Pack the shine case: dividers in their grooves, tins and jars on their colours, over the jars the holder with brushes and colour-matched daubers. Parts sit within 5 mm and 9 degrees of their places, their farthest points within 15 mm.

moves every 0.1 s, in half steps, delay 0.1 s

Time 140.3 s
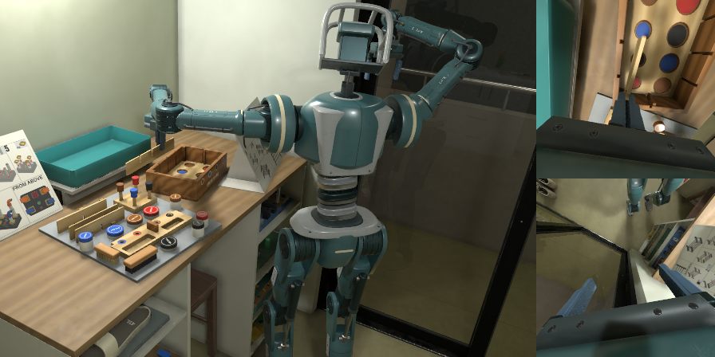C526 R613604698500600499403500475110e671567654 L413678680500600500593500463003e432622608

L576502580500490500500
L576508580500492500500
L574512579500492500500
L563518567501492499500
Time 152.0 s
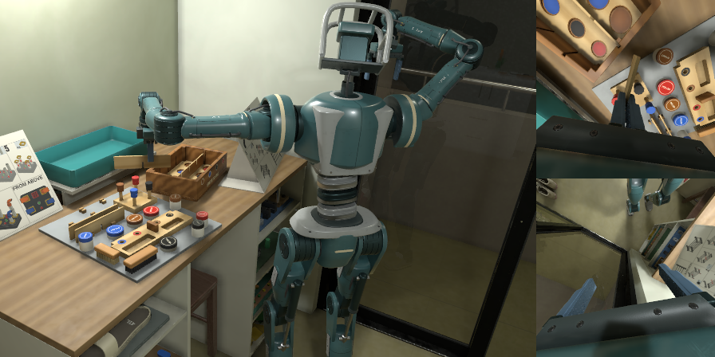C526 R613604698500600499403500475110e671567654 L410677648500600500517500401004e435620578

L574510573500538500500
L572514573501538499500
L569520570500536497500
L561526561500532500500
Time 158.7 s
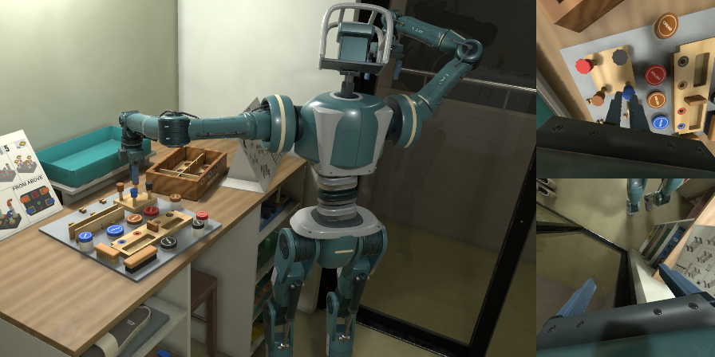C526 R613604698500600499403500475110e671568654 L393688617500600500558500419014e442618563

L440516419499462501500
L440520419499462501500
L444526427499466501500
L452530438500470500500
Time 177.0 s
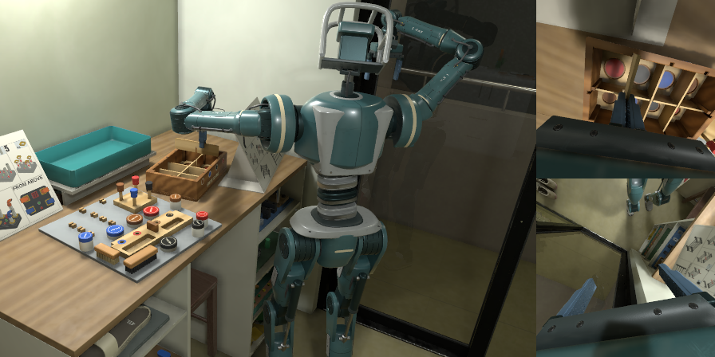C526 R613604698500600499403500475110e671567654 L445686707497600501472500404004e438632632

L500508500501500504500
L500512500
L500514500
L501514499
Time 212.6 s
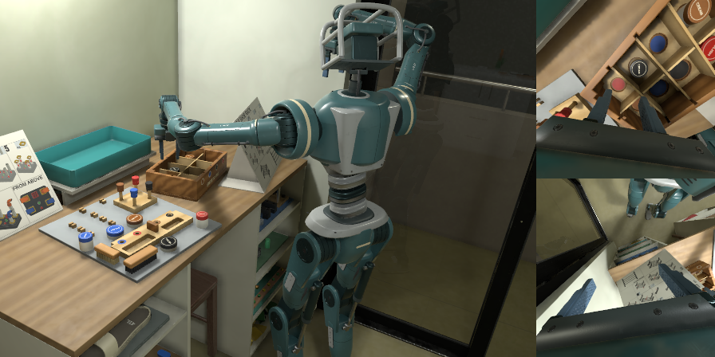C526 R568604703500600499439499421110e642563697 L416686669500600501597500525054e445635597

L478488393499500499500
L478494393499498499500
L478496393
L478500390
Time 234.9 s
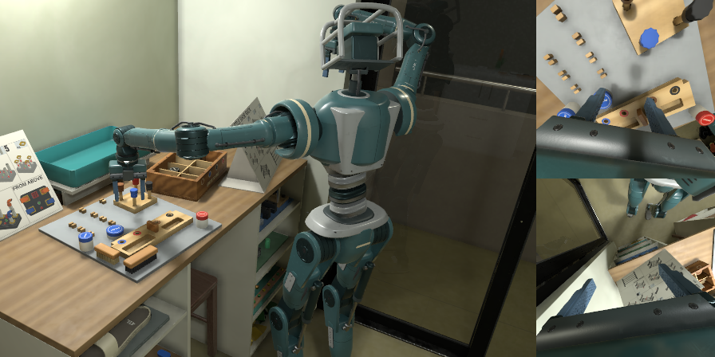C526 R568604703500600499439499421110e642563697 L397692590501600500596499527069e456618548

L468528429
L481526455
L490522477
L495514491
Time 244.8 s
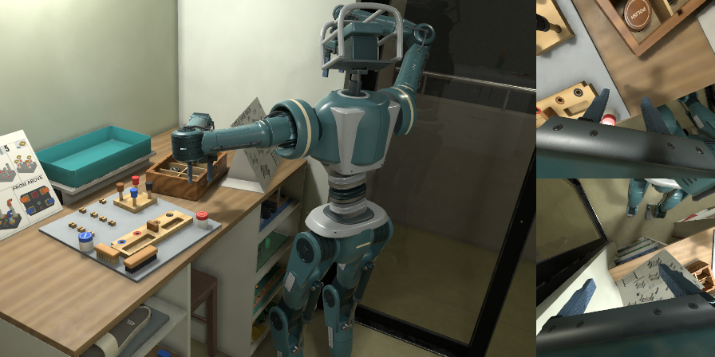C526 R568604703500600499439499421110e642563697 L452688624500600500593500538056e455620551

L521520395500492500500
L520526406501492499500
L515530421499494499500
L510530445499496499500
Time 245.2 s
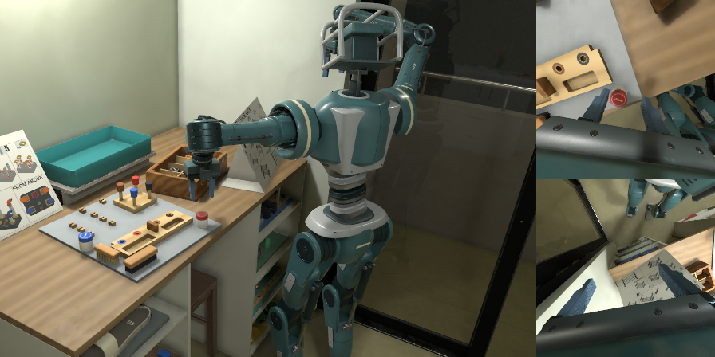C526 R568604703500600499439499421110e642563697 L456694604500600500590500543056e467608537

L506526471
L502518487
hold
L500502500
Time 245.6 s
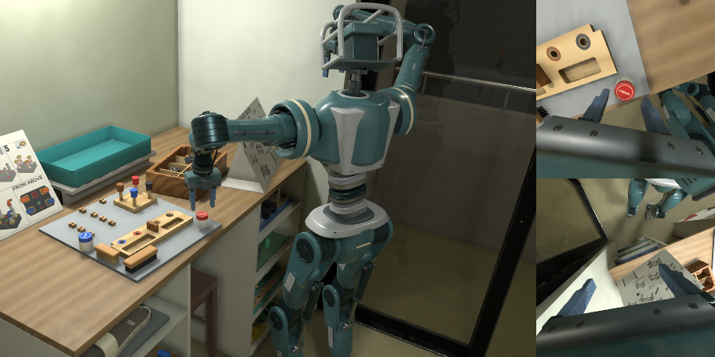C526 R568604703500600499439499421110e642563697 L457698600500600500590500543056e469606536

hold
hold
L499510499
L497522497
L499534499
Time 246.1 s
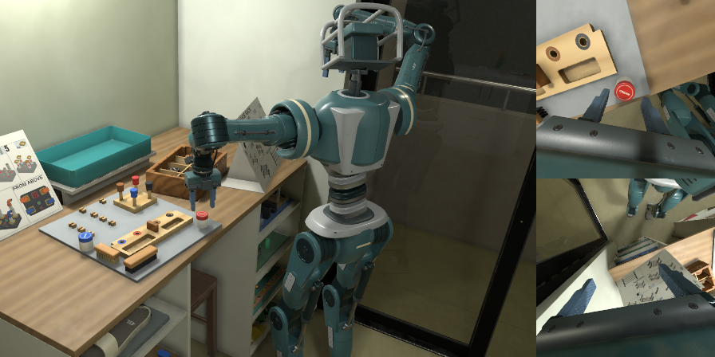C526 R568604703500600499439499421110e642563697 L457699600500600500590500543056e468607536

L500540500
L500536500
L500524500
L500512500
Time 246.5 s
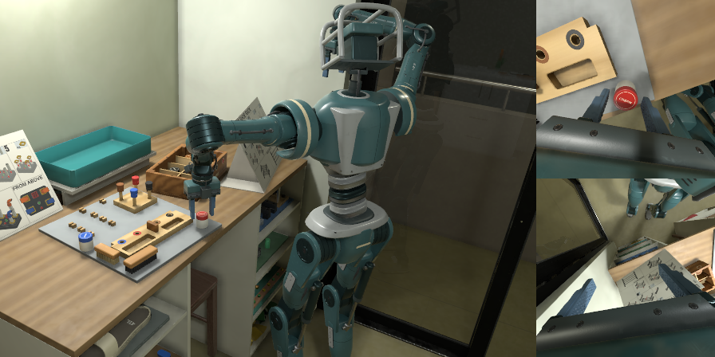C526 R568604703500600499439499421110e642563697 L457707600500600500590500544056e465609539

hold
L500500500
L500500500500500500460
L500500500500500500460
L500500500500500500460
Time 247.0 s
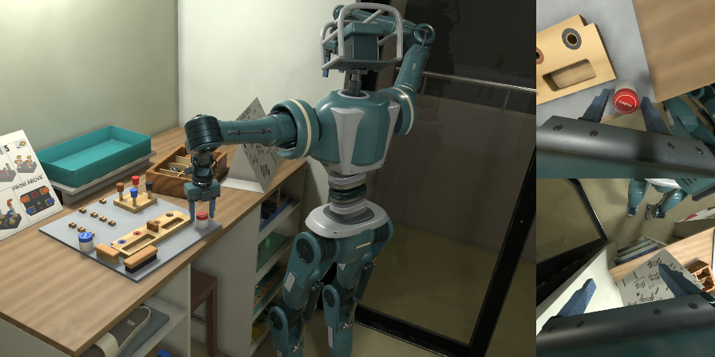C526 R568604703500600499439499421110e642563697 L457708600500600500590500543050e465609539

L500500500500500500460
L500500500500500500490
L500500500500500500490
L500500500500500500490
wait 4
L500486500
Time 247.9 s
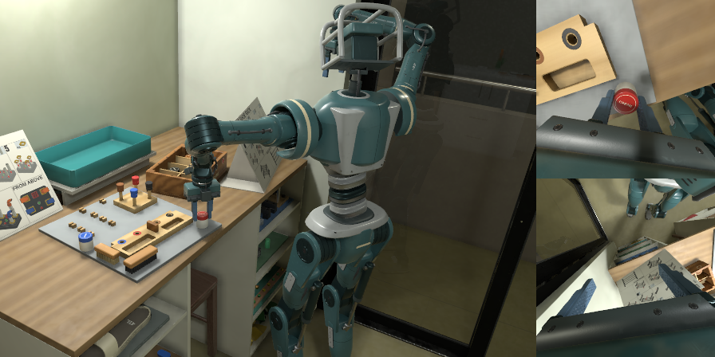C526 R568604703500600499439499421110e642563697 L457708600500600500590500543039e465609539

L498472504
L489454518
L479446536500502500500
L462446559500506500500
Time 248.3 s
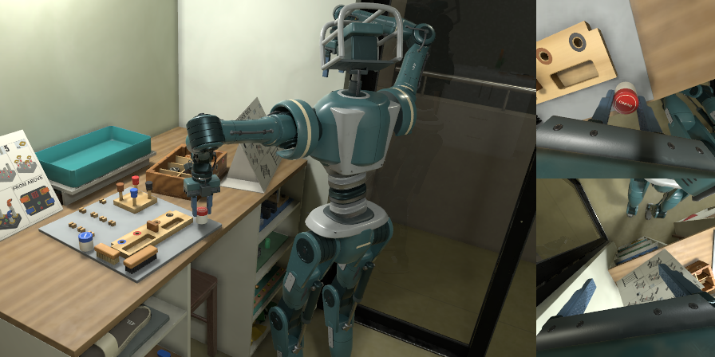C526 R568604703500600499439499421110e642563697 L455701602500600500590500543039e466609538

L453452576500508500500
L446460587501508501500
L445466588501508501500
L445470588500508500500
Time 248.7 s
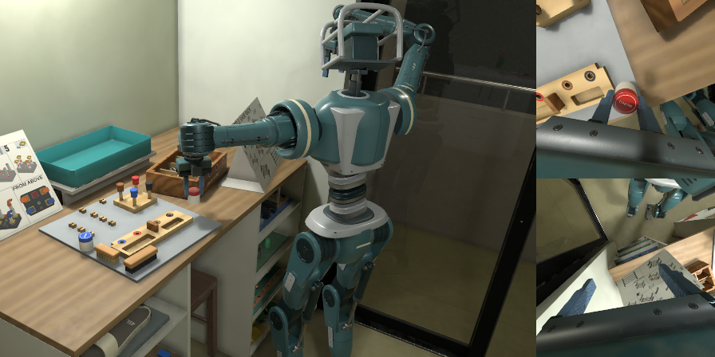C526 R568604703500600499439499421110e642563697 L445691619500600500592499538039e456619548

L445474591499508501500
L443476592500508503500
L443480592501508501500e467538592
L445482591501506501500e473524595
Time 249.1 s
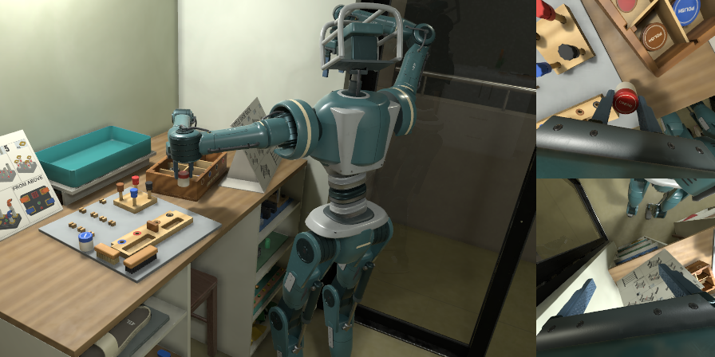C526 R568604703500600499439499421110e642563697 L433685638501600500595499533039e448629567

L443486592500508503500e480524600
L442492591500508503500e487524604
L445498588501508501500e492514604
L451506577501506501500
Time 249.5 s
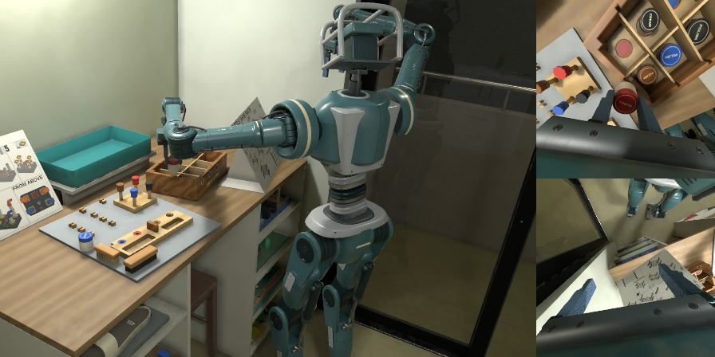C526 R568604703500600499439499421110e642563697 L422682657501600500596499527039e445634589

L460516560500506503500
L476522536
L488520516
L494514505
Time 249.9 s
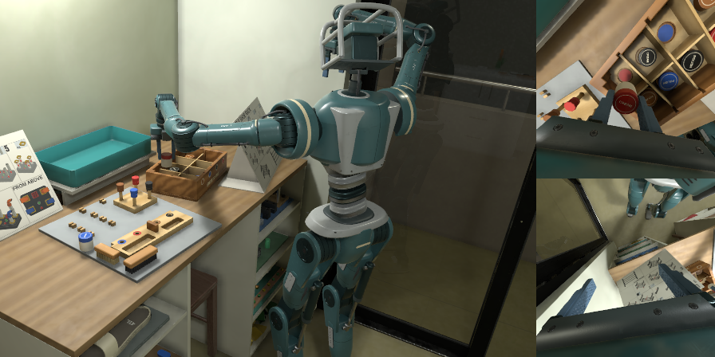C526 R568604703500600499439499421110e642563697 L415685669500600500597500524039e446635600

hold
hold
hold
L501510499
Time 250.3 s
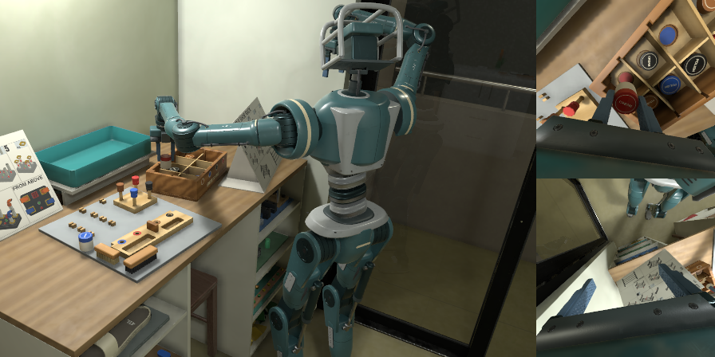C526 R568604703500600499439499421110e642563697 L415687669500600500597500524039e446635601

L501524499
L501544501
L501558501
L500560500
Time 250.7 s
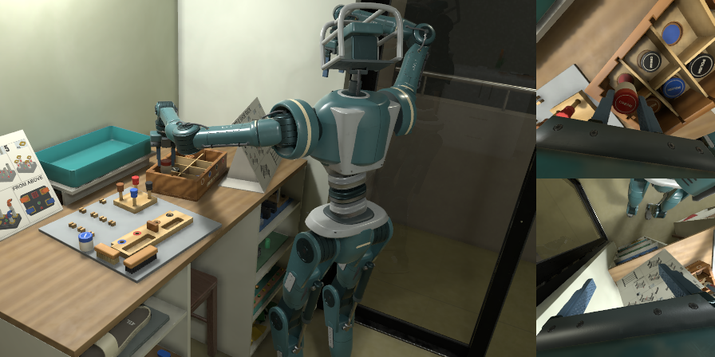C526 R568604703500600499439499421110e642563697 L415695669500600500597500524039e446638601

L499554499
L500540500
L501528499
L500520500
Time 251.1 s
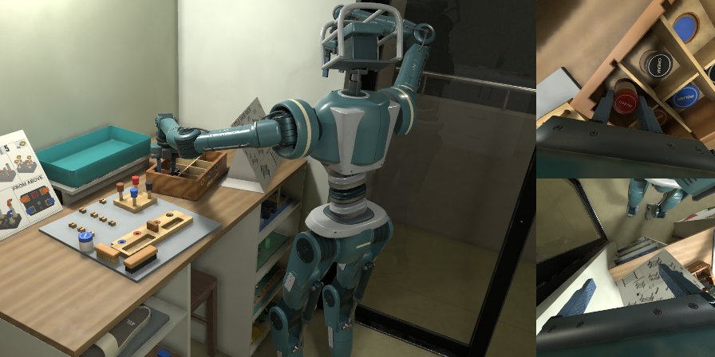C526 R568604703500600499439499421110e642563697 L415704669500600500597500524039e447642602

L500520500
L500516500
L500512500
L501508501501500499500
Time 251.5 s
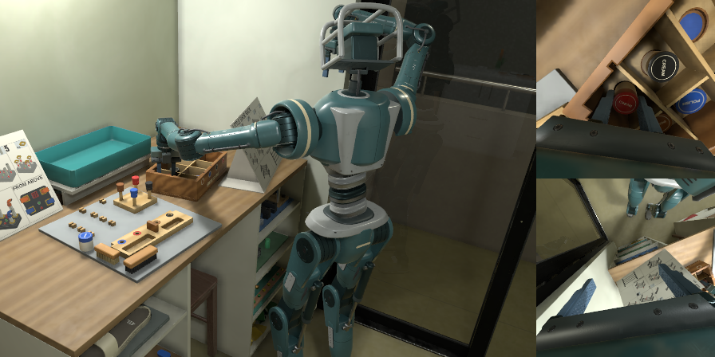C526 R568604703500600499439499421110e642563697 L415708669500600500597500524039e448643602

hold
hold
L501504501500500500510
L501504501500500500508
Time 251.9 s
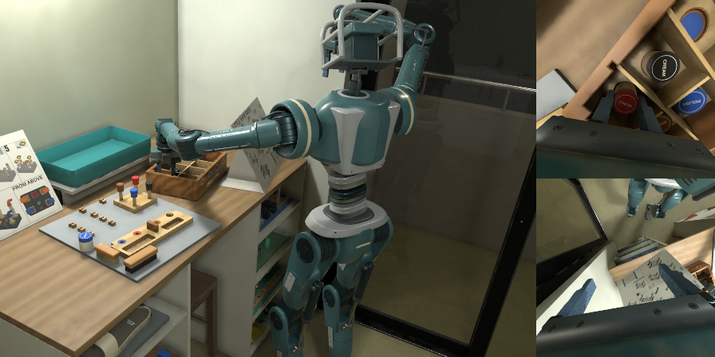C526 R568604703500600499439499421110e642563697 L415708669500600500597500524044e448643602

L500502500
hold
L500496500
L500486500
L500470500
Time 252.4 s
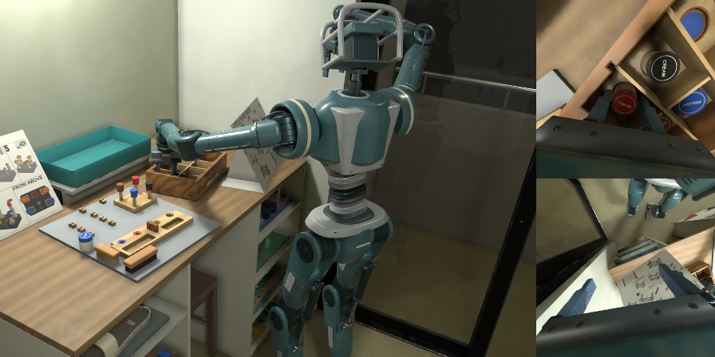C526 R568604703500600499439499421110e642563697 L415708669500600500597500524047e448643602

L499446499
L499428496
L492428480500496500500
L485442460503490500500
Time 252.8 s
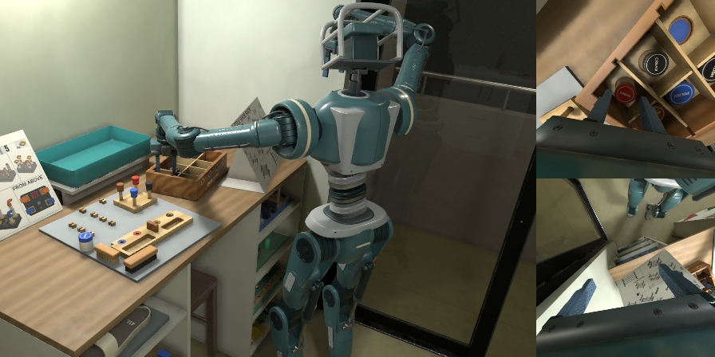C526 R568604703500600499439499421110e642563697 L415696668500600501597500524047e446638599

L475460431504484502500
L469476409504478502508
L465486399504476502500
L462490399506476500500
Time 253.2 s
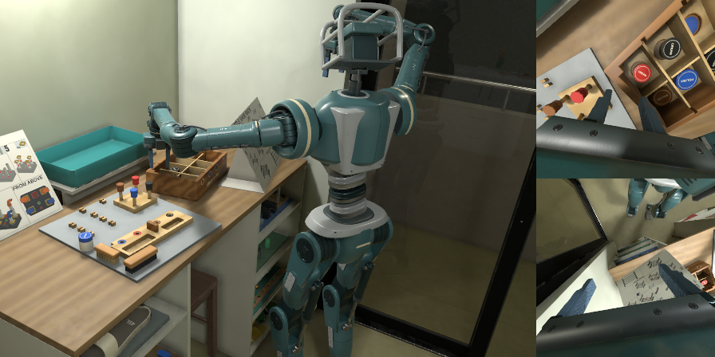C526 R568604703500600499439499421110e642563697 L409688653498600503593500537054e445634582

L461494398506476500500
L462496396504476502500
L464498398503476503500
L464500398503476503500
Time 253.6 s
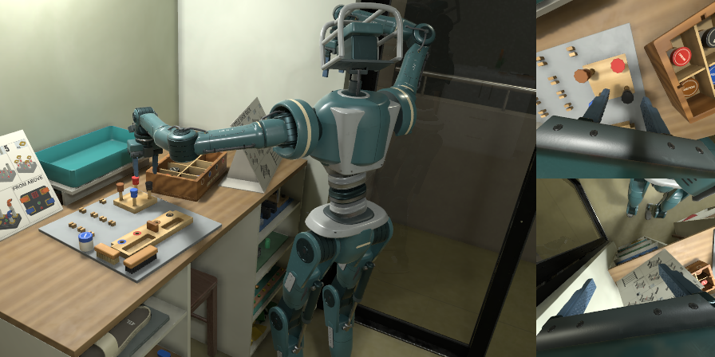C526 R568604703500600499439499421110e642563697 L401687631496600507585500553055e448629565

L464502398506476503500
L462504396506476503500
L462504396503476503500
L461506398503476503500
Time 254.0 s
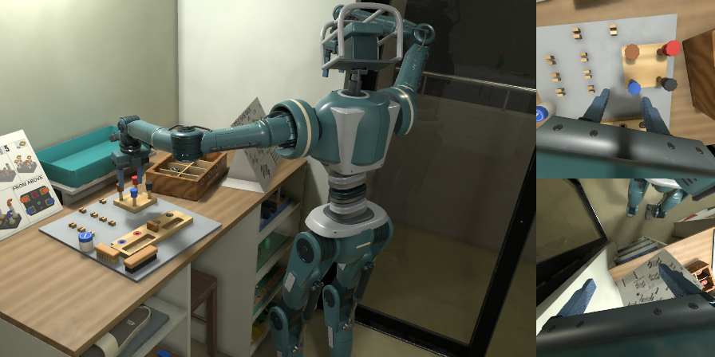C526 R568604703500600499439499421110e642563697 L393687609493599509574499567055e453622553

L461508398504476504500
L462510396504476504500
L462512396503476506500
L462514396501476504500
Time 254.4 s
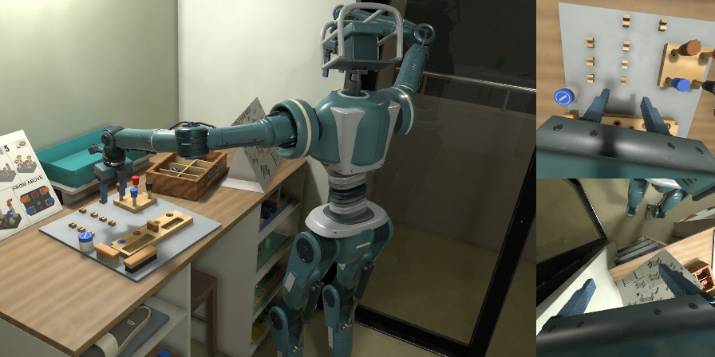C526 R568604703500600499439499421110e642563697 L385689587488599510561499579055e457617548

L462518399501478504500
L463522403501478504500
L470526416501480504500
L476528435501484504500
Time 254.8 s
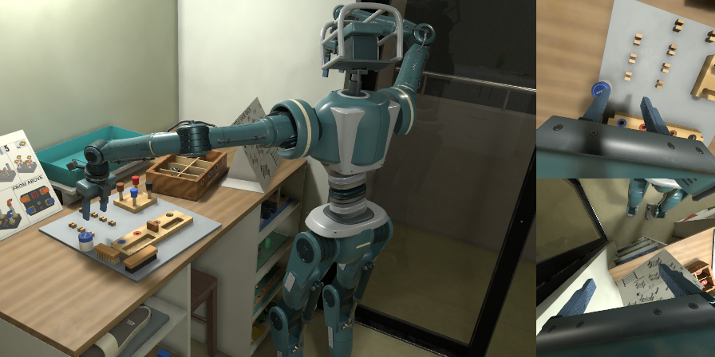C526 R568604703500600499439499421110e642563697 L377693566483598509547500588055e457618548

L486526458501490501500
L494522478
L496512493499498501500
L499504499
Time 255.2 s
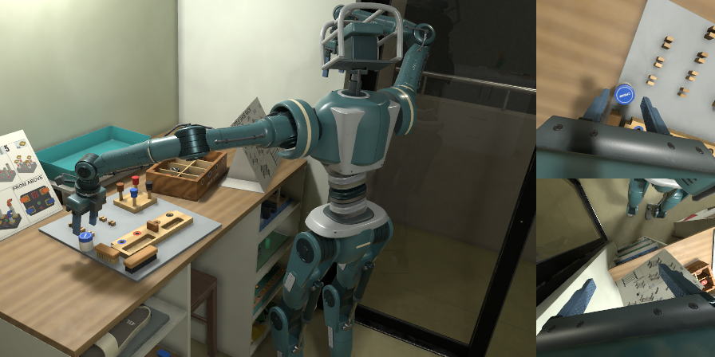C526 R568604703500600499439499421110e642563697 L374698558482598509541499591055e456620550

hold
hold
L501510501
L503520503
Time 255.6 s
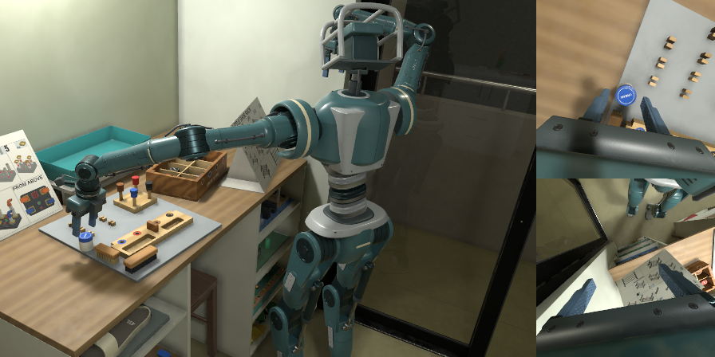C526 R568604703500600499439499421110e642563697 L374698558481598508541500591055e456620549

L503532503
L501536501
L501532499
L500522500
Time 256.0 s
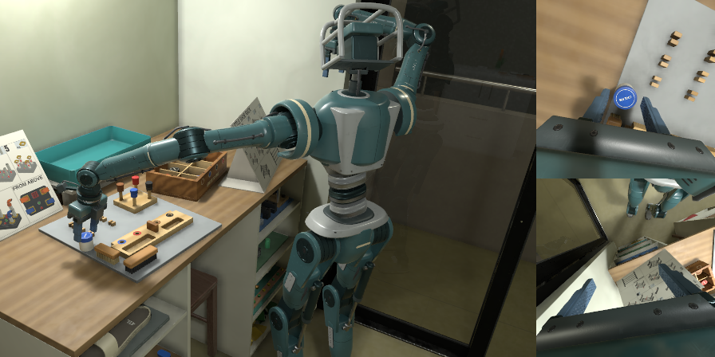C526 R568604703500600499439499421110e642563697 L375705558481598508541500591055e454623551

L500510500
hold
hold
L500500500500502500460
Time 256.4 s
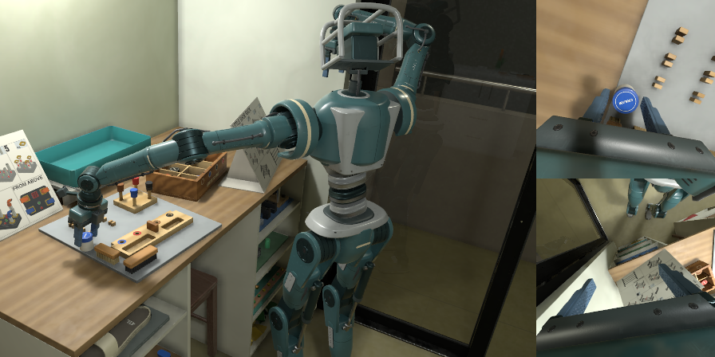C526 R568604703500600499439499421110e642563697 L375707558481598508541500591055e454624552

L500500500500502500460
L500500500500500500460
L500500500500500500460
L500500500500500500490
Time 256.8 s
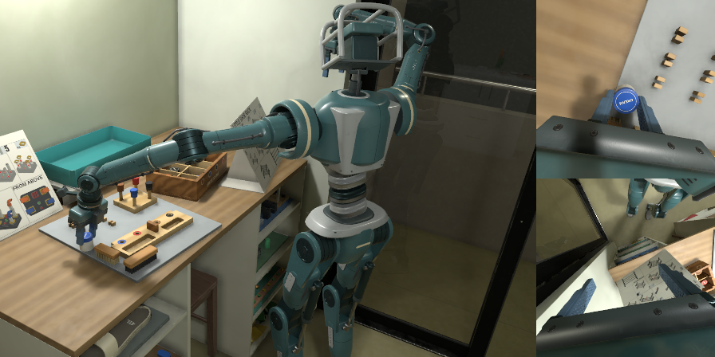C526 R568604703500600499439499421110e642563697 L374707558481598508541500591039e454624552

L500500500501500499490
L500500500500500500490
L500502500500500500500
hold
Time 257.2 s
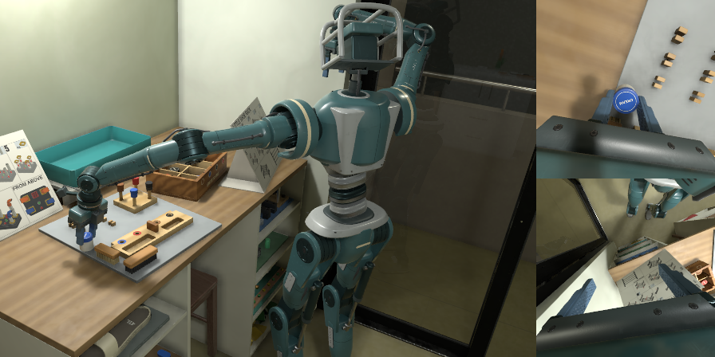C526 R568604703500600499439499421110e642563697 L374707558481598509541500591039e454624552

hold
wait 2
L501488501
L502472509
L509452527500504500500
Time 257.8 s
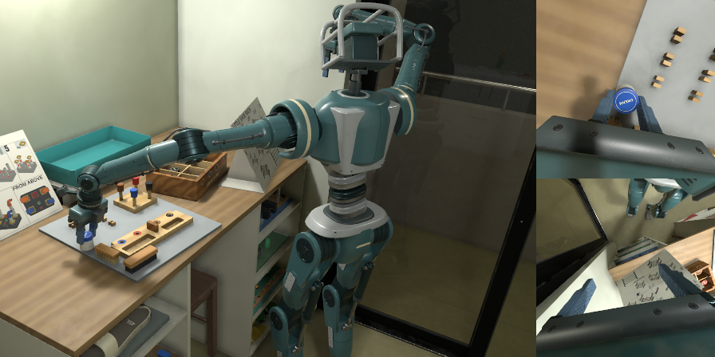C526 R568604703500600499439499421110e642563697 L375704559481598509541500591039e455622551

L517442552500510500500
L525442575500514500500e517476474
L531450591500516500500
L532458598501516501500
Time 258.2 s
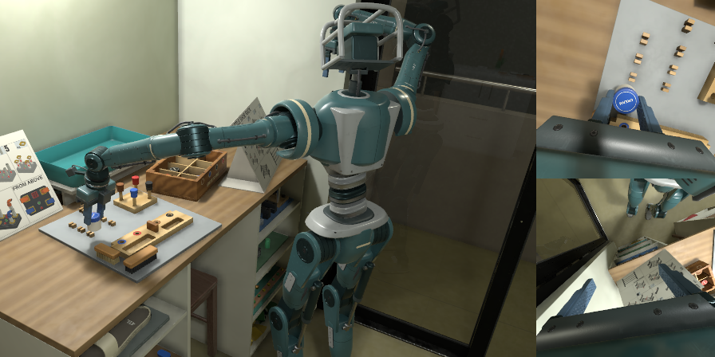C526 R568604703500600499439499421110e642563697 L380693573482598510550500587039e458617546

L534464599501518499500
L533468602501518499500
L535472604501518499500
L535476604500518500500
